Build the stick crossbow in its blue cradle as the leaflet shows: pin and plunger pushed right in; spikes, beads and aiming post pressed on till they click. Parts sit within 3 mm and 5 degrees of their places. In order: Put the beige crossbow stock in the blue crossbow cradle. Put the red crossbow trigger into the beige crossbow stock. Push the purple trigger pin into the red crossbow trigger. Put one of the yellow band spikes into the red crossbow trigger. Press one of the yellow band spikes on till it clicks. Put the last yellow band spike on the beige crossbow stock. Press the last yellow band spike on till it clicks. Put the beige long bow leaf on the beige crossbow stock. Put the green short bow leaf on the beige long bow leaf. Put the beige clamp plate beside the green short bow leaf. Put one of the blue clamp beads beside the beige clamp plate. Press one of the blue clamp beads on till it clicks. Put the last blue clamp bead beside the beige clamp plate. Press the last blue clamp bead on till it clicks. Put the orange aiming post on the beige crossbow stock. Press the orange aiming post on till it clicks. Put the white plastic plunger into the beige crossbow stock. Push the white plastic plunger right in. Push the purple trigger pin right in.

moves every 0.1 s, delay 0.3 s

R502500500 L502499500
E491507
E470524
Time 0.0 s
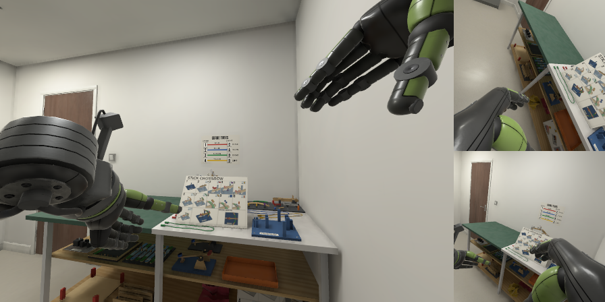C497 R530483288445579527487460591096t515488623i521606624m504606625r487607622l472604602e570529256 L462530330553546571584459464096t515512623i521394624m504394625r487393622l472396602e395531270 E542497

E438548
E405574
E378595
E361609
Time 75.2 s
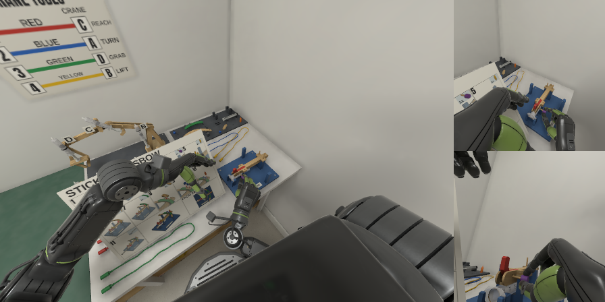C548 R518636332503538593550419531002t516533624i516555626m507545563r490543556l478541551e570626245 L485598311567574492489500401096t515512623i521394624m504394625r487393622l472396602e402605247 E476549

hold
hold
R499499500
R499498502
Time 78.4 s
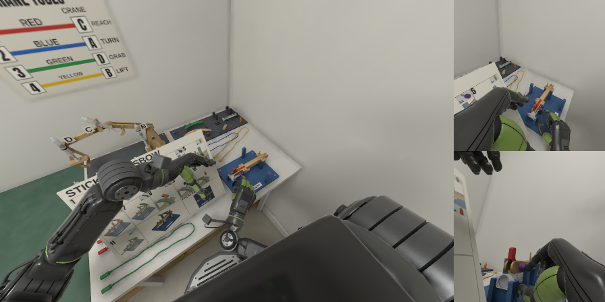C548 R514641331503538593550419531013t515527624i515567626m506543573r490541566l479540559e568627249 L485598311567574492489500401096t515512623i521394624m504394625r487393622l472396602e402605247 E476549

hold
R500499501t503500500i500498499
R502499499
R503499497
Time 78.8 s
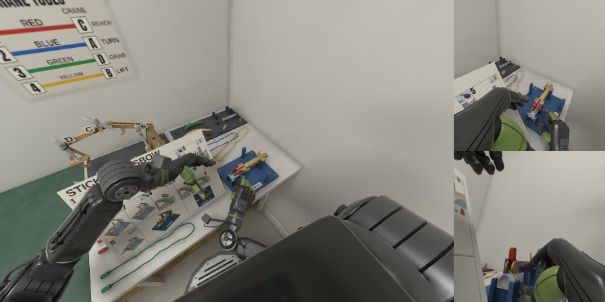C548 R514641332503538593550419531012t513528624i515567626m506543574r490541566l479539560e567627250 L485598311567574492489500401096t515512623i521394624m504394625r487393622l472396602e402605248 E476549

R503499496t503500500
Rt501500500i500501500
Rt499500500
hold
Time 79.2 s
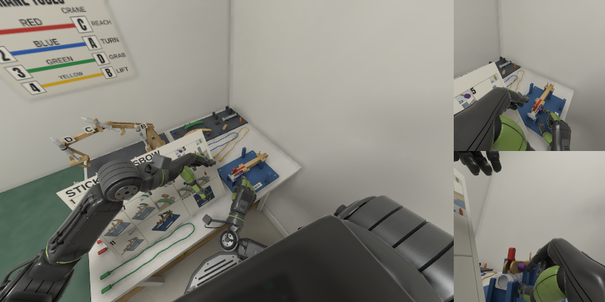C548 R515641330503538592550419531012t516528624i515565625m506543574r490541566l479539560e568627249 L485598311567574492489500401096t515512623i521394624m504394625r487393622l472396602e402605247 E476549

hold
Lm500501500
Li498500500m500515500r500508501l500502501
Li496500500m500547485r500538496l502520507
Li495500500m501555465r502563471l505551498
Lm502540454r502552450l507561471
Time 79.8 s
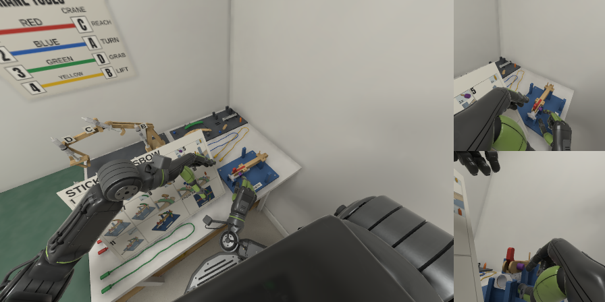C548 R515641330503538593550419531012t515528624i515566625m506543574r490541566l479539560e569627248 L485598311567574492489500401096t515512623i521394624m504395625r487393622l472396602e402605247 E476549

Li498500500m502516465r502525452l505540452
Lr501504474l502513463
Ll500499486
Ll501500498
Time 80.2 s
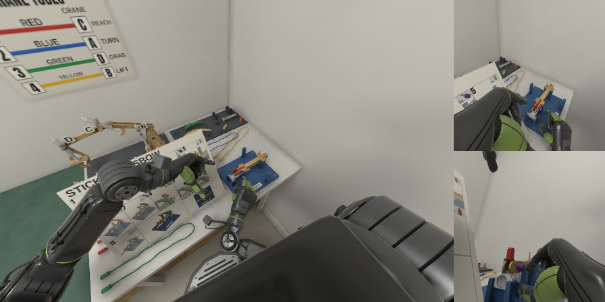C548 R515641330503538593550419531012t515528624i515566625m506543574r490541566l479539560e569627248 L485598311567574492489500401072t515512623i516396624m505454584r489459582l478458588e402605247 E476549

R501498497t500497500i500503501 Lt500489501i500511501r500500499l500499497
R503496495 Li500511502l500500497
R504488493498498500500 Lt500486501i500514501
R504477491496496500500 Lt500488500i500512500
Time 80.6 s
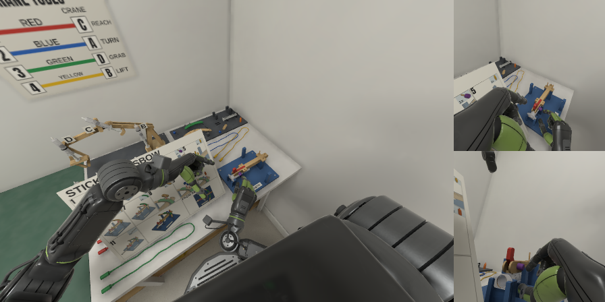C548 R515641330503538593550419531012t515528624i515566625m506543574r490541566l479539560e569627248 L485598311567574492489500401071t515512623i515395624m506456575r490460567l479461563e402605247 E476549

R503468494494493501500 Lt500487500i500511500
R499461503492489501500 Lt500488500i500511500
R495458513490487501500 Lt500488500i500512500
R493460522489486501500e515496521 Lt500490500i500511500
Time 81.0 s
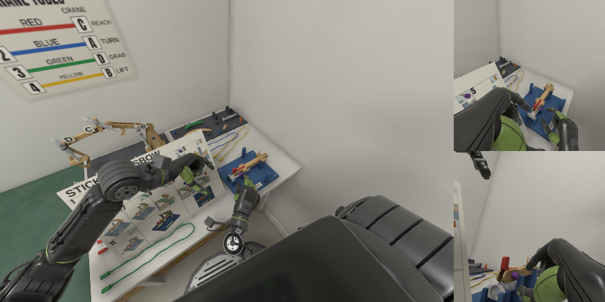C548 R516634327499542591549421537016t515525624i515569626m506543574r490541566l479539560e573625246 L485598311567574492489500401044t515494625i515414626m506456575r490460566l478461560e402605247 E476549

R491464530489486501500e510498532 Lt500491500i500508500
R490468535490485501500e506498540 Lt500492500i500506500
R490472538490485501500e504497547 Lt500497500i500504500
R490476540489486501500e504492554 Li500501500
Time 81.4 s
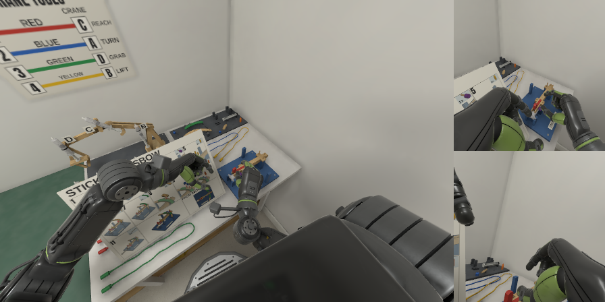C548 R513618334481556581541429558016t515525624i515569626m506543574r490541566l479539560e581623250 L485598311567574492489500401023t515480625i515427626m506456575r490460566l478461560e402605248 E476549

R489480542489486501500e505485558 Lt500496499i500506499m500500499r500500499l501500499
R489484544489486501500e507479557 Lt500500499i500501500m500501500l501500500
R490488546489486500500 Lt500496499i500505499m500500499l500500499
R491491547489486500500 Lt500500501i500498500m500500501l500499500
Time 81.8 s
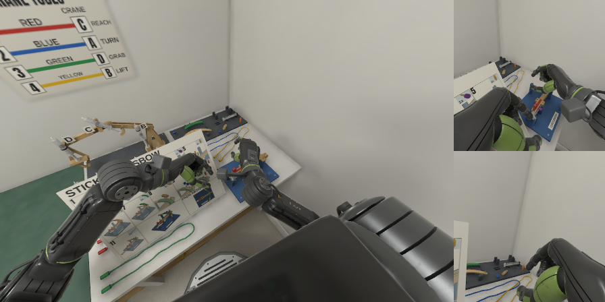C548 R508607350464567565527441576016t515525624i515569626m506543574r490541566l479539560e583621270 L485598311567574492489500401017t515476625i516432626m506456574r490460566l478461560e402605247 E476549

R491495548488486501500 Lt500500501
R491500548488486501500
R492504548489486500500 Li499499500
R493510547489486500500 Lm500500499l500501500
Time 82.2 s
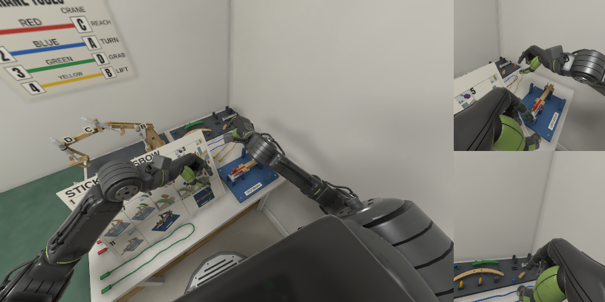C548 R502603369452576544509455589016t515525624i515569626m506543574r490541566l479539560e585611292 L485598311567574492489500401013t515473624i516434625m506456574r490460566l479461559e402605247 E476549

R494516545489487501500
R496521541489487500500
R497521531491489500500
R499517521494493500500
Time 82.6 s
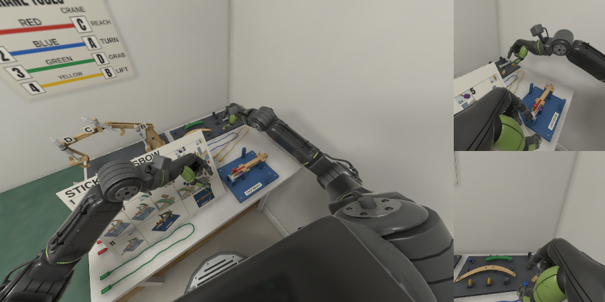C548 R498606389445581519489470595016t515525624i515569626m506543574r490541566l479539560e584599308 L485598311567574492489500401014t515474625i515433625m506456574r490460566l479461559e402605247 E476549

R500512510497497500500
R500505503499499500500
hold
hold
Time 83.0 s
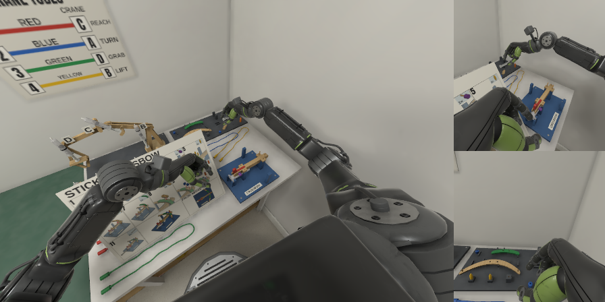C548 R497614400442582501475481595016t515525624i515569626m506543574r490541566l479539560e578592317 L485598311567574492489500401014t515474625i515433625m507456574r490460566l478461559e402605246 E476549

hold
hold
hold
L499499498
hold
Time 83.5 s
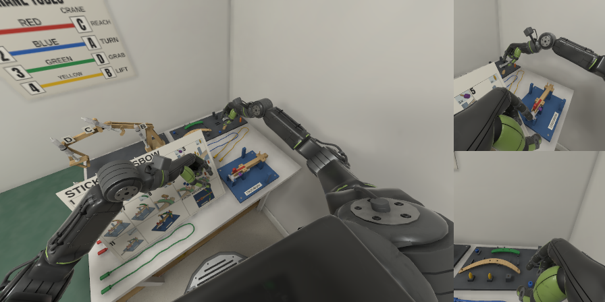C548 R497615401442582501475482595016t515525624i515569626m506543574r490541566l479539560e577592318 L485598311567574492489500401014t515474625i515433625m507456574r490460566l478461559e402605247 E476549

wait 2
B500498504
B501492516
B503484532
B505476547
B506471559
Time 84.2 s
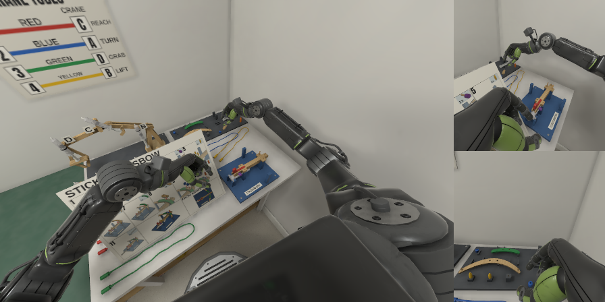C548 R497615401443582501475482595016t515525624i515569626m506543574r490541566l479539560e577592318 L485598311567574492489500401014t515474625i515433625m507456574r490460566l478461559e402605247 E476549

B507468566
B507467567
B507468564
B506472557
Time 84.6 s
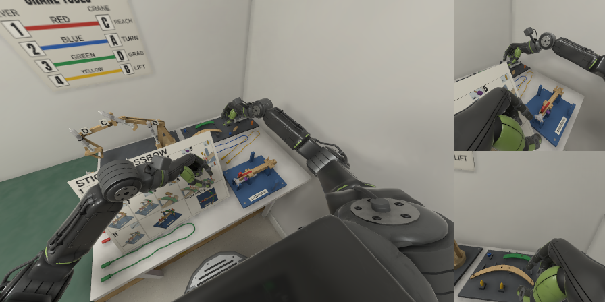C548 R497615401443582501475482595016t515525624i515569626m506543574r490541566l479539560e577592318 L485598311567574492489500401014t515474625i515433625m507456574r490460566l478461559e402605247 E476549

B504478546
B502485530
B501493513
hold
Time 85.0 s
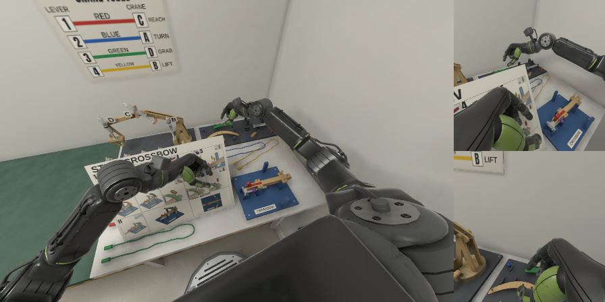C548 R497615401442582501475482595016t515525624i515569626m506543574r490541566l479539560e576592317 L485598311567574492489500401014t515474625i515433625m507456574r490460566l478461559e401605246 E476549

hold
hold
hold
hold
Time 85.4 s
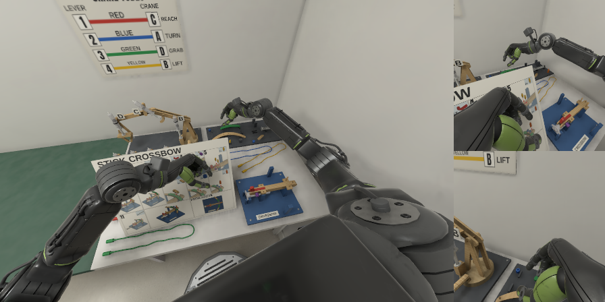C548 R496615400443582501475482595016t515525624i515569626m506543574r490541566l479539560e576592317 L485598310567574492489500401014t515474625i515433625m507456574r490460566l478461559e401605246 E476549

hold
hold
hold
R500505498499498500500
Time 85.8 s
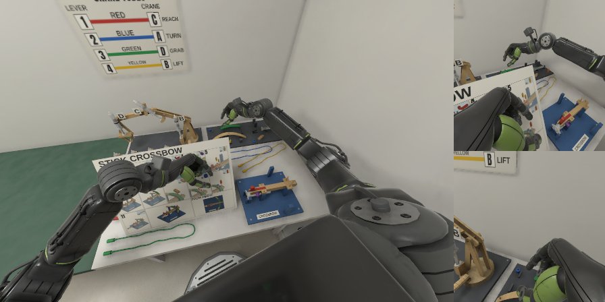C548 R497615401443582501475482595016t515525624i515569626m506543574r490541566l479539560e577592318 L485599311567574492489500401014t515474625i515433625m507456574r490460566l478461559e402605247 E476549

R501514499497495500500
R503527499494492499500
R503536499491489499500
R503541499490487500500
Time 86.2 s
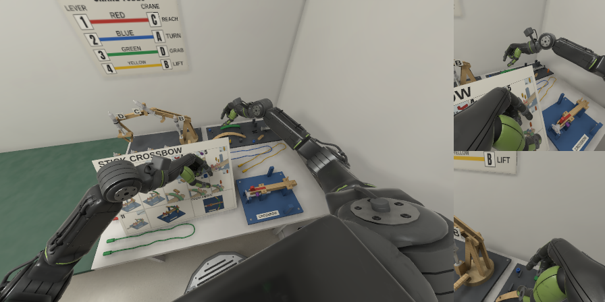C548 R497616401442582500474482595016t515525624i515569626m506543574r490541566l479539560e577593318 L485598311567574492489500401014t515474625i515433625m507456574r490460566l478461559e402605247 E476549

R503538499491487500500
R502529498494490500500
R501518498496494500500
R501508498498497499500
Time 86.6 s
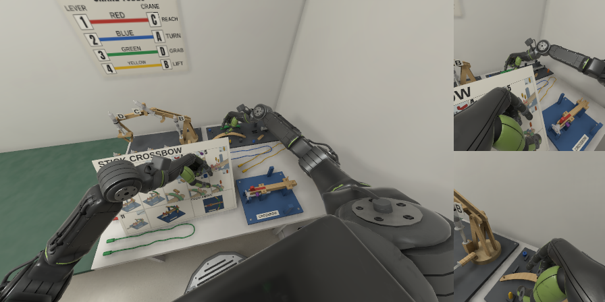C548 R499631400444581481460494591016t515525624i515569626m506543574r490541566l479539560e569593320 L485598311567574492489500401014t515474625i515433625m507456574r490460566l478461559e401605247 E476549

hold
hold
hold
hold
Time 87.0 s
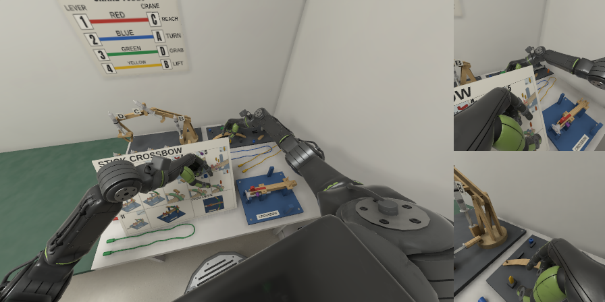C548 R500640399446578469450500587016t515525624i515569626m506543574r490541566l479539560e561592323 L485598310567574492489500401014t515474625i515433625m507456574r490460566l478461559e402605246 E476549

hold
hold
R499498498
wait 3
R496501497
R493503495
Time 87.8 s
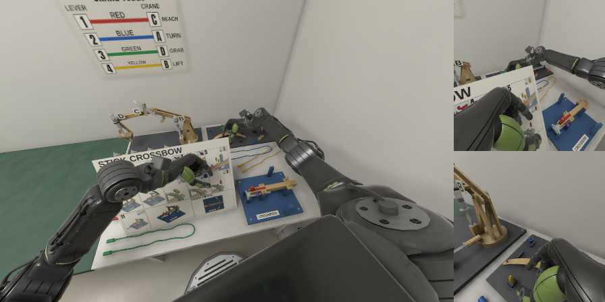C548 R500640399447579469450500587016t515525624i515569626m506543574r490541566l479539560e561592323 L485598310567574492489500401014t515474625i515433625m507456574r490460566l478461559e402605246 E476549

R490506494
R489507494
R490507493499500499500
R492505494
R493504495
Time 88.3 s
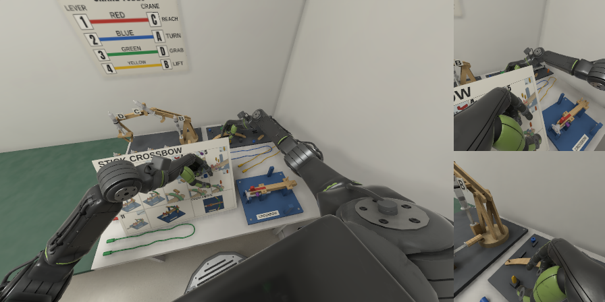C548 R497642398447579469450500587016t515525624i515569626m506543574r490541566l479539560e560593322 L485598310567574492489500401014t515474625i515433625m507456574r490460566l478461559e402605246 E476549

R493504495
R494503495
R496501496
R498500497
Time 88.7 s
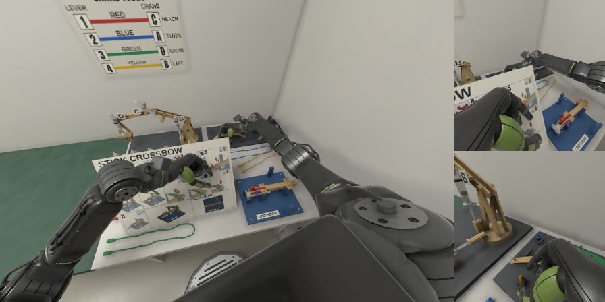C548 R494645396447579468450502587016t515525624i515569626m506543574r490541566l479539560e558595322 L485598310567574492489500401014t515474625i515433625m507456574r490460566l478461559e402605246 E476549

hold
hold
hold
Rt500506500i500494500
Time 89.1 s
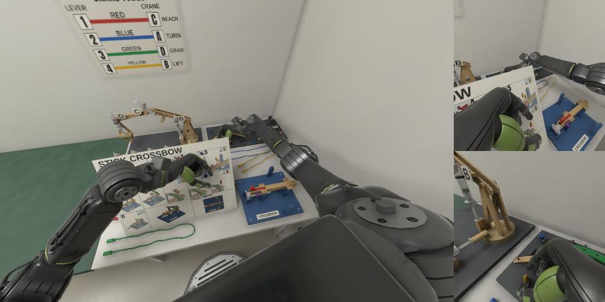C548 R492647395447579468450502587016t515525624i515569626m506543574r490541566l479539560e557596321 L485598310567574492489500401014t515474625i515433625m507456574r490460566l478461559e402605246 E476549

hold
Rt500506500i500493500
Rt500504500i501493500
Rt500504500i501493500
Rt500504500i501493500
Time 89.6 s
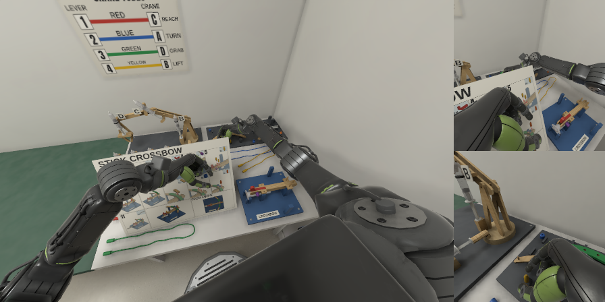C548 R492647395447579468450502587009t515530624i515564626m506543574r490541566l479539560e557596321 L485598310567574492489500401014t515474625i515433625m507456574r490460566l478461559e402605246 E476549

Rt500505500i501493499
Rt500505500i501494499
Rt500503499
Rt500507497i501491497m500500498r500500498l500501498
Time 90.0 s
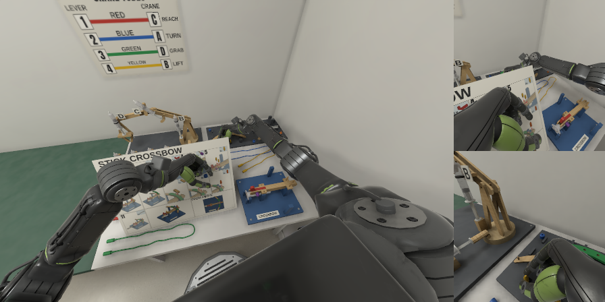C548 R492647395447579468450502587001t515534625i516556626m506543574r490541566l479539560e557596321 L485598310567574492489500401014t515474625i515433625m507456574r490460566l478461559e402605246 E476549

Rm500500497r500500497l501500497
Rt501509498i501490497m500500497l501500497
Rt501509498m500500497r500500497l501501497
Rm500500497r500500497l500500497
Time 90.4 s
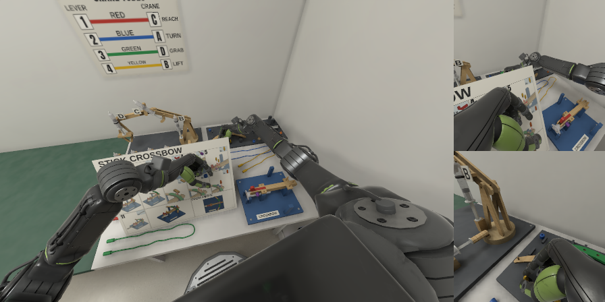C548 R492647395447579468450502587000t515535624i517554626m506543573r490541565l479539559e557596321 L485598310567574492489500401014t515474625i515433625m507456574r490460566l478461559e402605246 E476549

R500499499
Rm500500497r500500497l500500498
hold
Rm500500497r500501498l500501499
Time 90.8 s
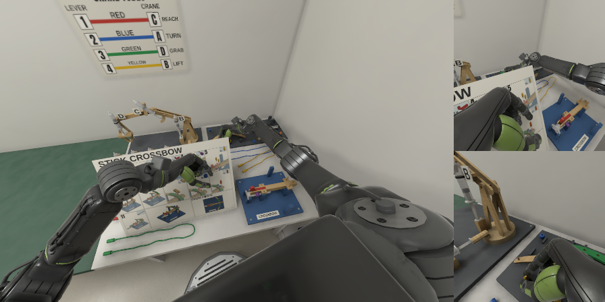C548 R492647395447579468450501587000t515535625i516554626m506543569r490540561l479539555e557596321 L485598310567574492489500401014t515474625i515433625m507456574r490460566l478461559e402605246 E476549

hold
hold
Rm500501499r499501499l500501499
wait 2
R500497498
R500494498
R500488499
